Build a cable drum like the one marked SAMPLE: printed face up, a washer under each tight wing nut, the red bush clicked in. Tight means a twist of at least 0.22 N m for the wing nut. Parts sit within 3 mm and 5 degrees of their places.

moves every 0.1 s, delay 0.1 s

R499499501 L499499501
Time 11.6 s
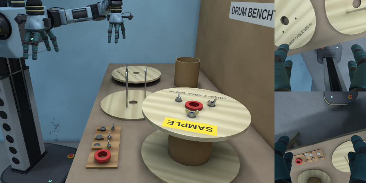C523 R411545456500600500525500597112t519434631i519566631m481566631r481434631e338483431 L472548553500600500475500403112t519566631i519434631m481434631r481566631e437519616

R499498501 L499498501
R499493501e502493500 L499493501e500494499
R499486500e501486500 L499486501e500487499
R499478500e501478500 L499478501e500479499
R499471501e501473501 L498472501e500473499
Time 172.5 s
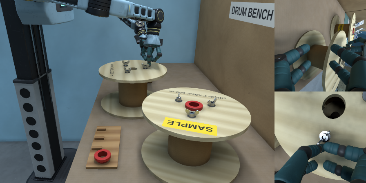C523 R515570503491595471462524589000t501505630i519513605m481512606r481488606e463502469 L516570561525554420506416446038t519527631i519473631m481473631r481527631e446505643

R470500491t499496501
R469500506t499495502
R477500521t499496501
R489500528
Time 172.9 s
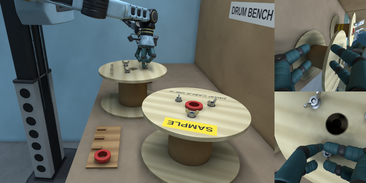C523 R506570502492595471463524589000t501498633i519513605m481512606r481488606e462502461 L516570560525554420505416445038t519527631i519473631m481473631r481527631e446505643

R506500528t499501499
R519500522
R527499508t499504498
R529499494t498504498
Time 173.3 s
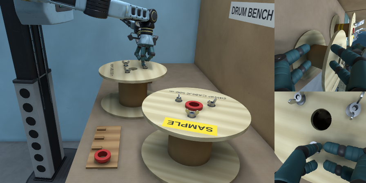C523 R510570510490595470462524590000t502499633i519513605m481512606r481488606e463503472 L516570560525554420505416445038t519527631i519473631m481473631r481527631e446505643

R521499479t498502499
R509500470
R492500469
R479500474
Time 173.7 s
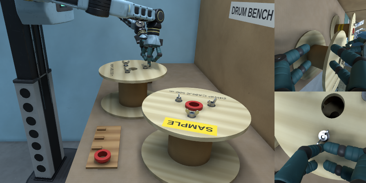C523 R515570503491595471462524589000t501504631i519513605m481512606r481488606e463502469 L516570561525554420506416446038t519527631i519473631m481473631r481527631e446505643

R470500488
R468500503
R477500518t499497500
R488499525t499498500
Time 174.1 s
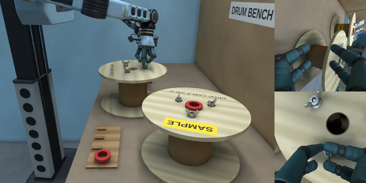C523 R507570502492595470462524589000t501499633i519513605m481512606r481488606e462502461 L516570560525554420505416445038t519527631i519473631m481473631r481527631e446505643

R495495521t499500499
R496489513t499503498
R493480507t499505498
R488474506501501500500
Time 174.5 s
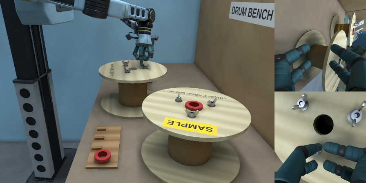C523 R505568507491595470462524589000t501497633i519513605m481512606r481488606e463502465 L516570560525554420506416446038t519527631i519473631m481473631r481527631e446505643

R476477513501502500500t499504498
R464484520500504500500t500501499
R460491522500504500500
R464495519500504501500t500499500e500501502
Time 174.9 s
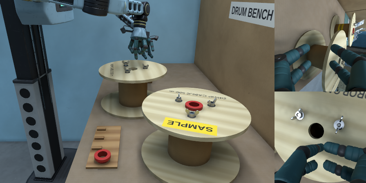C523 R496562513491595471465524591000t501501632i519513605m481512606r481488606e463500463 L516570560525554420506416446038t519527631i519473631m481473631r481527631e446505643

R475497512e501498503
hold
hold
hold
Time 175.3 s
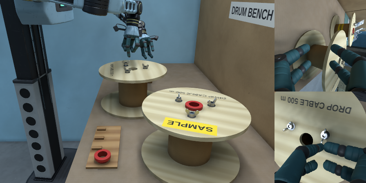C523 R490561516490595471467524591000t502500632i519513605m481512606r481488606e463500463 L516570560525554420506416446038t519527631i519473631m481473631r481527631e446505643

R498500499500500500500
hold
hold
R491506507
R485513513
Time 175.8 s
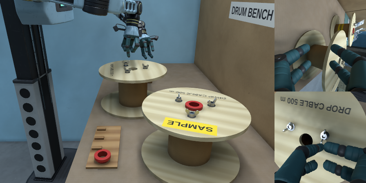C523 R490561516489595471467524591000t502500632i519513605m481512606r481488606e463500464 L516570560525554420506416446038t519527631i519473631m481473631r481527631e446505643

R486518513
R494520507
R507516497
R517510488
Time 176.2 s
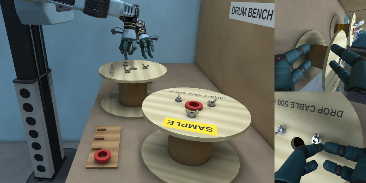C523 R487567520489595471467524591000t502500632i519513605m481512606r481488606e462503466 L516570561525554420506416446038t519527631i519473631m481473631r481527631e446505643

R515504478
R506501472
R491500472t500501500
R479500477t500499501
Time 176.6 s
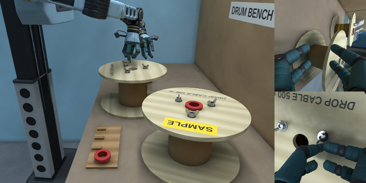C523 R491569514489595471467524591000t502503631i519513605m481512606r481488606e462503461 L516570561525554420506416446038t519527631i519473631m481473631r481527631e446505643

R471500490
R470500504t500496502
R477500519t500496502
R489500528
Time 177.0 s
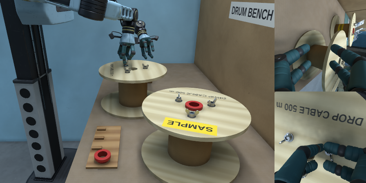C523 R483569511490595471467524591000t501499633i519513605m481512606r481488606e461504458 L516570560525554420506416445038t519527631i519473631m481473631r481527631e446505643

R505500528t500501500
R518500522t500502499
R526500509t500505498
R529500495t499505498
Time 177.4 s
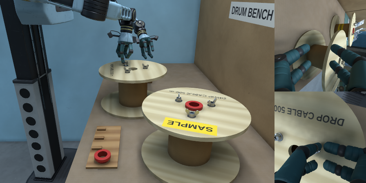C523 R484569519489595471467524591000t502497634i519513605m481512606r481488606e462504466 L516570560525554420505416445038t519527631i519473631m481473631r481527631e446505643

R522500481t498503498
R510500471
R494500469
R481500474t499496501
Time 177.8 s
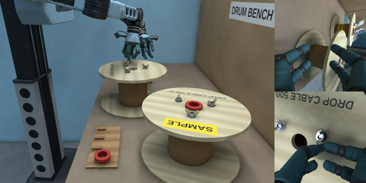C523 R491569515489595471467524591000t501505631i519513605m481512606r481488606e462503462 L516570561525554420506416446038t519527631i519473631m481473631r481527631e447505643

R471500487
R469500502t499495502
R475499517t499497501
R486500527
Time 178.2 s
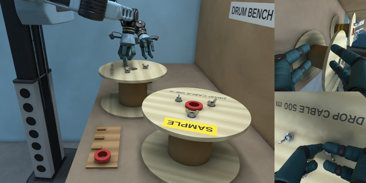C523 R484569511490595471467524591000t501498633i519513605m481512606r481488606e461504457 L516570560525554420506416445038t519527631i519473631m481473631r481527631e446505643

R502500529t499500499
R516500524t499502499
R525499511t500504498
R529499497t499505498
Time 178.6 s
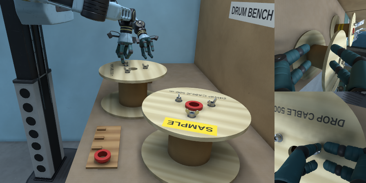C523 R484569519489595471467524591000t501496634i519513605m481512606r481488606e462504466 L516570560525554420505416445038t519527631i519473631m481473631r481527631e446505643

R524500483t499504498
R514500473
R497500469
R483500472t499497501
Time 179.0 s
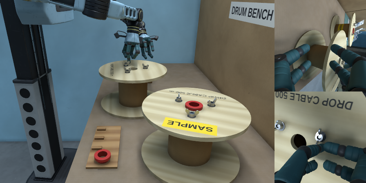C523 R491569515489595471467524591000t501505631i519513605m481512606r481488606e462503462 L516570561525554420506416446038t519527631i519473631m481473631r481527631e447505643

R472500484t499495502
R468500499t499495502
R474500515t499496501
R484500526
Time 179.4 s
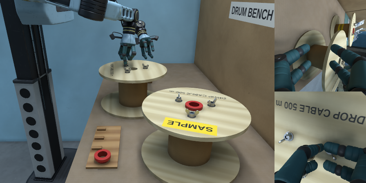C523 R484570511490595471467524591000t501499633i519513605m481512606r481488606e461504457 L516570560525554420506416445038t519527631i519473631m481473631r481527631e446505643

R500500529
R513500526
R524500514t500504498
R529499500t499505498
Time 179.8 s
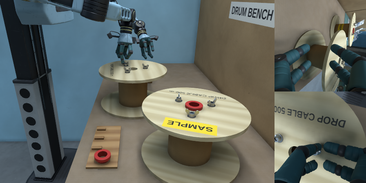C523 R484570519489595471467524591001t501496634i519513605m481512606r481488606e462505466 L516570560525554420505416445038t519527631i519473631m481473631r481527631e446505643

R525499485t499505498
R516500474
R500500469
R485500471
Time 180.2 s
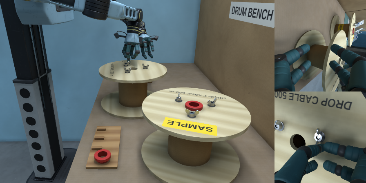C523 R491570516489595471467524591000t501505631i519513605m481512606r481488606e462503463 L516570561525554420506416446038t519527631i519473631m481473631r481527631e447505643

R474500482
R468500496t499496501
R472500512t499496501
R481500524t499497500
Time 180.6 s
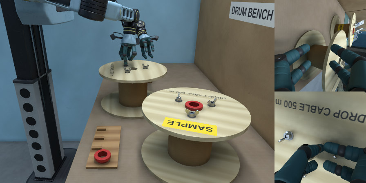C523 R484570511490595471467524591000t501501632i519513605m481512606r481488606e461504457 L516570560525554420506416445038t519527631i519473631m481473631r481527631e446505643

R497500529t499499500
R511500527
R522500516
R528500503t499504498
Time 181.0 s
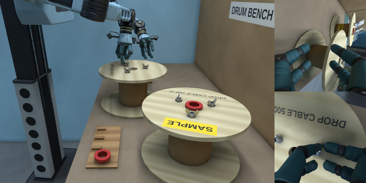C523 R483570519489595471467524591001t501496634i519513605m481512606r481488606e462505466 L516570560525554420505416445038t519527631i519473631m481473631r481527631e446505643

R526499487t499504498
R518499475t499502499
R503500469
R488500470t499498500
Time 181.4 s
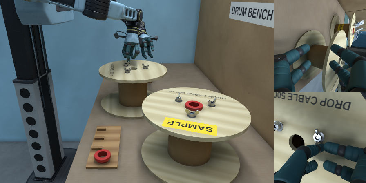C523 R491570516489595471467524591000t501504631i519513605m481512606r481488606e462504463 L516570561525554420506416446038t519527631i519473631m481473631r481527631e447505643

R475500480t499496501
R469500493t499495501
R472500509t499495501
R480499520
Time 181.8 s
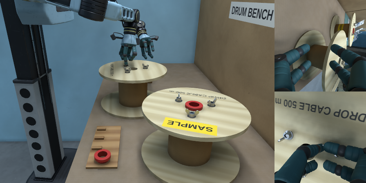C523 R485570510490595471467524591000t501500632i519513605m481512606r481488606e460504457 L516570560525554420506416445038t519527631i519473631m481473631r481527631e446505643

R489495519t499500500
R494490511t499500500
R499482503503500499500
R502477499507500497500t499503499
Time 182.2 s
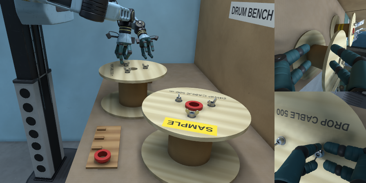C523 R481569516490595471467524591002t501495634i519513605m481512606r481488606e461504460 L516570560525554420506416446038t519527631i519473631m481473631r481527631e446505643

R505480496513500495500t499504498
R508488494517500494500t500504499
R510495494520500493500
R510498495519500493500
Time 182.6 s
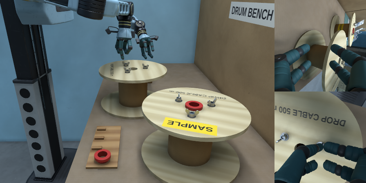C523 R483563515495599485468513594000t501500633i519513605m481512606r481488606e459502450 L516570560525554420506416446038t519527631i519473631m481473631r481527631e446505643

R507499496514500495500
hold
hold
hold
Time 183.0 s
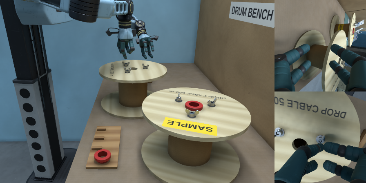C523 R486563514500600500468500595000t501500633i519513605m481512606r481488606e456503444 L516570560525554420506416445038t519527631i519473631m481473631r481527631e446505643

R499500499
hold
Rt501497501i500502503m500502503r500498503
Rt505480505i500512516m500512515r500488515
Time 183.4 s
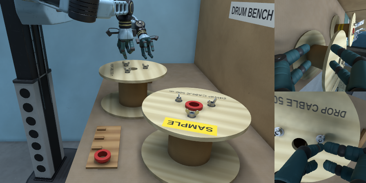C523 R486563514500600500468500595000t501500633i519513606m481513606r481487606e456503444 L516570560525554420506416445038t519527631i519473631m481473631r481527631e446505643

Rt510459506i500532526m500532525r500468525
Rt514447500i500543522m500543522r500457522
Rt510457494i500537511m500537511r500462511
Rt505472492i500525502m500525502r500475502
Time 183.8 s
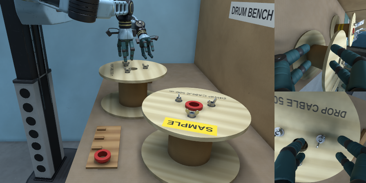C523 R486563514500600500468500595090t514447636i519552632m481552632r481448632e456503444 L516570560525554420506416445038t519527631i519473631m481473631r481527631e446505643

Rt504487495i500514499m500514499r500486499
hold
hold
R498500499500491500500t501512500i500489500m500489500r500511500 L499500497501502500500
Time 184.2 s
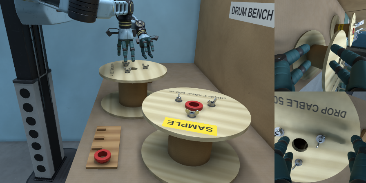C523 R486563514500600500468500595112t518434631i519566631m481566631r481434631e456503444 L516570560525554420506416445038t519527631i519473631m481473631r481527631e446505643

R498500499500480500500i500488500 L500501494501504501500
R498500498500463500500t500511499i500489499m500490499r500510499 L500502490502506502500
R498500497500448500500t500510499i500490499m500491499r500509499 L501503487503508502500
R498500497500438500500t500511500i500489500m500490500r500510500 L501504485503510502500
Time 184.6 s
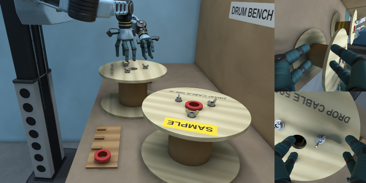C523 R486563514500600500438500579087t519449631i519552631m481553631r481447631e456503444 L517571558519556419504417444038t519527631i519473631m481473631r481527631e449505641

R497500497500433500500t500513500i500488500m500488500r500511500 L501505484503511502500
R497500497500430500500t500513500i500488500m500488500r500511500 L501505484503511503500
R497500497500430500500t500512500i500489500m500489500r500511500 L501504484503511503500
R497500497500429500500t500512500i500488500m500489500r500511500e502491500 L501504484503511503500
